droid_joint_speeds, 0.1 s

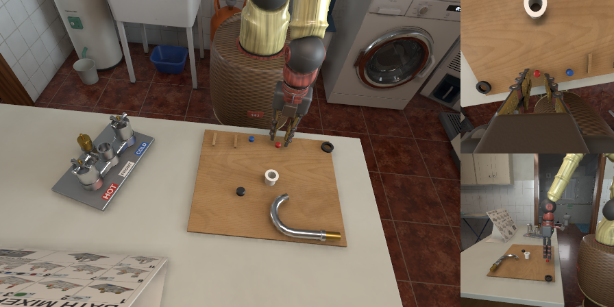R joints -9 -5 43 115 1 27 19, 400 61 58, -1 1 -100, -19 -98 0, 28. Torso joints 205. Camera 952 -96 686, -60 1 -80, -5 100 5

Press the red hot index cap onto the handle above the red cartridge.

[0.00, 0.11, 0.11, -0.04, 0.01, -0.18, -0.01, 0.79, 0.000]
